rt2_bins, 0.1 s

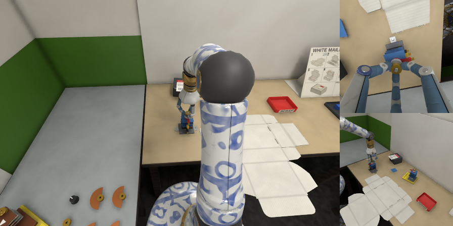R 504 -86 128, 0 0 -100, -56 83 0, 20, tips 0 -20 146, 15 10 146, -14 7 147. Base. Head -15 47. Camera 18 131 691, 66 -17 -73, -26 -97 0

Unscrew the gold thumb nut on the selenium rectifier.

0 128 128 128 128 128 119 220 128 126 129 130 130 129 125 129 129 128 128 128 128 128
